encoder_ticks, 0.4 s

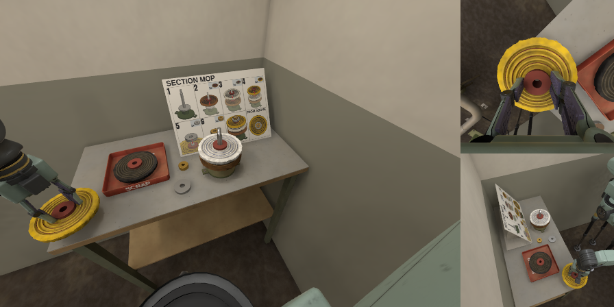R joints -85 104 78 102 74 98 -62, 635 258 907, 0 0 -100, 68 -73 0, 48. Torso joints 580. Camera 230 -37 1315, 66 -32 -68, -44 -90 0
1077,3233,2941,3210,2887,3163,1340,48,580

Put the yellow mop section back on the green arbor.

1101,3308,2871,3148,2808,3231,1337,38,581
